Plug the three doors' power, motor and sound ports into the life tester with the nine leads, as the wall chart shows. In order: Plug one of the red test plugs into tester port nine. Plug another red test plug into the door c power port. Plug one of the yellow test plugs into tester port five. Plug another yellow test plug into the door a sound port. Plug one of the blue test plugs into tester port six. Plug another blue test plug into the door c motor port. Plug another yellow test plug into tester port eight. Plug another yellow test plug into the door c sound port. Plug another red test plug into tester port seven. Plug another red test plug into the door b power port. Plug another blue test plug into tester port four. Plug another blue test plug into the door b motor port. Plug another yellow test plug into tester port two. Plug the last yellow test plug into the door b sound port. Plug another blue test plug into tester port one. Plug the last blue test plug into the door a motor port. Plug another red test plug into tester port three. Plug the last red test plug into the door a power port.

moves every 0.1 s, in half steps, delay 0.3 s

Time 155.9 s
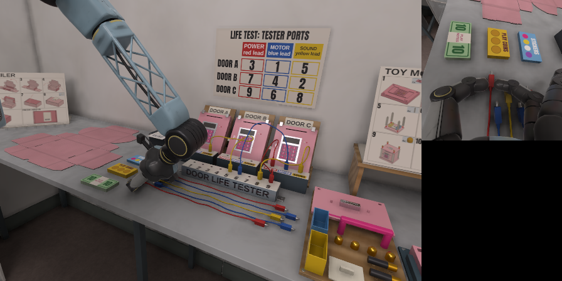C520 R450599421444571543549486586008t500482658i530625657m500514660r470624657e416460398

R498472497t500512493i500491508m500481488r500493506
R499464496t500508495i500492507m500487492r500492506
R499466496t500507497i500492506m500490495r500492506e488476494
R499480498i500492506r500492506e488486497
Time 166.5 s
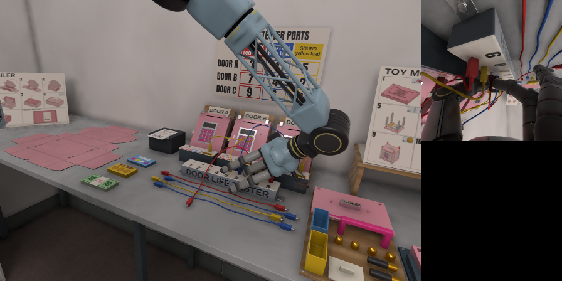C520 R537586419451568555424497435004t500484659i530595676m500511661r470595676e484463376

hold
R500512500498486501500
R500514500498474501500
R501516502498468501500
R500516503499472498500
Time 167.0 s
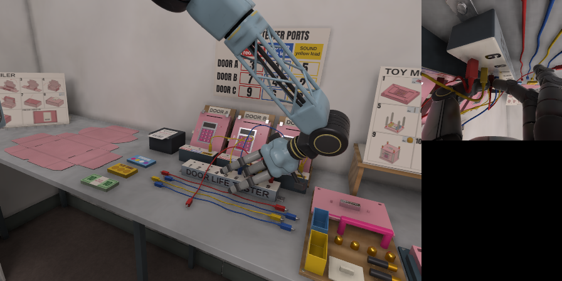C520 R537586419451568555424497435004t500484658i530595676m500512661r470595676e484463376

R498512501500494500500
R496510498500518500500
R495512496500530500500e478478511
R493514498498532501500e478478511
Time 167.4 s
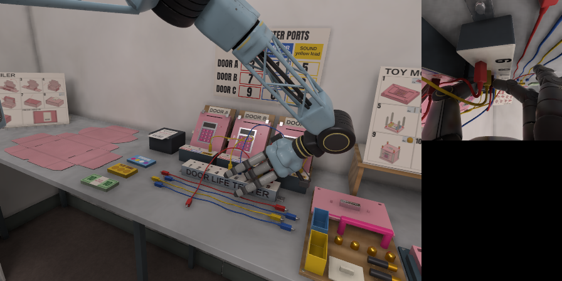C520 R538588419440568543439497421004t500484658i530595676m500512661r470595676e488470375

R494514499498520501500
hold
R497510500497502500500
R497508500
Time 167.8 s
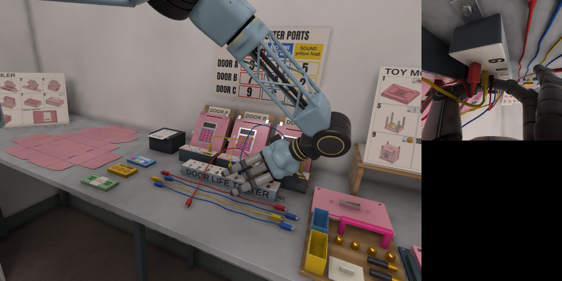C520 R537588419450567554425497434004t500484658i530595676m500512661r470595676e485465376

hold
hold
R498502501
R500496500
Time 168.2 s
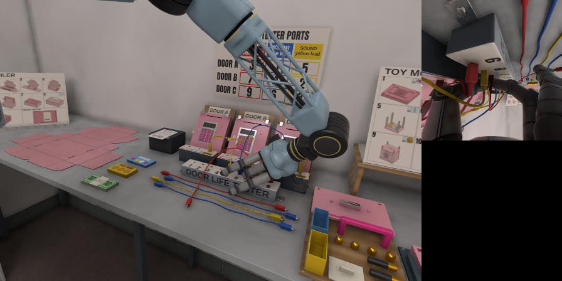C520 R537588419451568555424497435004t500484658i530595676m500512661r470595676e484464376

hold
hold
hold
Rt500511492i500508496m500481487r500508497
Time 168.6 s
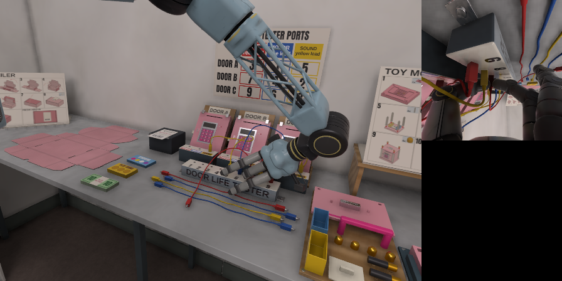C520 R537587419451568554424497435004t500484659i530595676m500512661r470595676e484464376

R500498500t500501497i500519489m500496495r500520489
Rt500494499i500522486m500508498r500522487
Rt500493499m500510499r500518488
Rt500492501i500512491m500510501r500513490
Rt500496501m500504501
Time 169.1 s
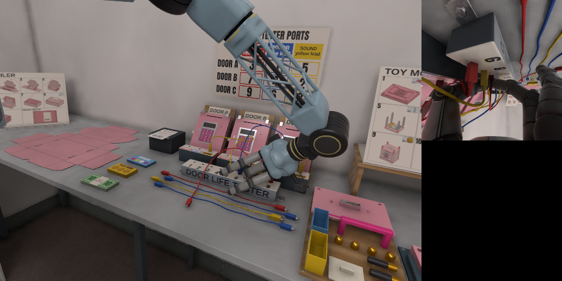C520 R537587419451568554424496435005t500484658i530607670m500512660r470608670e484464376

Rt500499500i500506496
Ri500503497
R500502500
hold
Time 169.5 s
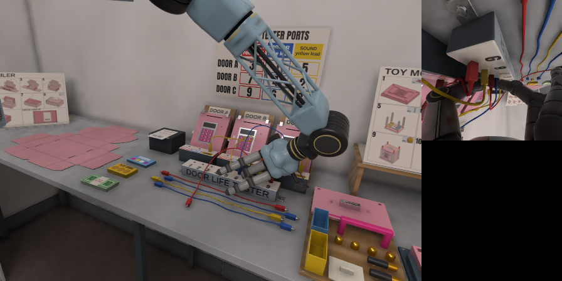C520 R537587419451568554424497435021t500477658i530622659m500521660r470624658e484464376

hold
hold
R500498497
R502492496
